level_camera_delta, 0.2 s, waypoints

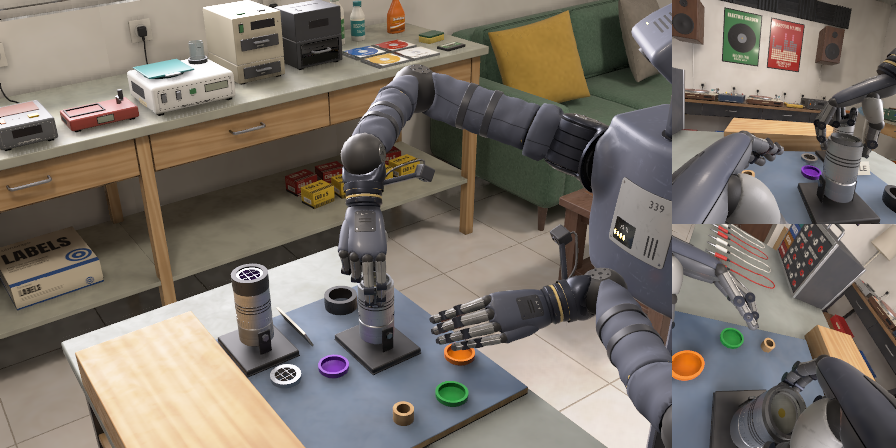R 33 681 1057, 0 100 1, -5 1 -100, 52, tips 13 13 124, 24 80 125, 6 79 125, -10 40 60, -21 40 54. L 165 706 994, -72 57 39, 67 41 63, 96, tips 15 12 123, 21 -106 124, 4 -106 125, -13 -107 122, -28 -104 102. Camera 814, -2 47 88, 100 5 0

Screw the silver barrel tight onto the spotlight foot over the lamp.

R503499500499539500485t505527495i499486498m500486497r500501498l500500499 L501500500500500500500
